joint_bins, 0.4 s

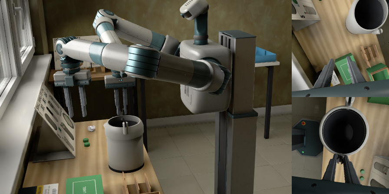R joints 117 8 -104 116 -69 70 12, 433 53 220, 0 0 -100, 100 -3 0, 20. L joints 116 39 -104 93 -69 94 -53, 619 240 299, -4 1 -100, -97 26 4, 40. Torso joints 638. Base. Camera 570 1637 804, -15 -94 -31, -99 17 -4

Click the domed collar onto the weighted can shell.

137 131 134 125 140 134 121 75 121 113 127 133 126 116 153 104 128 128 128 128
